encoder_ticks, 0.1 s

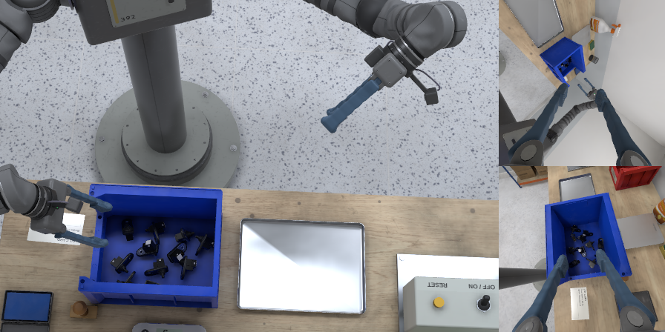R joints 77 51 -47 93 -115 111 -64, 583 -228 255, 20 55 -81, 94 -34 0, 60. L joints 91 41 -28 71 -124 133 31, 579 257 479, 24 -78 -57, 47 -42 78, 60. Camera 1068 -113 1782, -32 13 -94, 30 95 3
2924,2626,1511,3107,738,3312,1325,60,3084,2511,1732,2857,643,3565,2403,60

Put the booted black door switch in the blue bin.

2929,2626,1509,3105,737,3315,1322,60,3084,2511,1732,2857,643,3565,2403,60
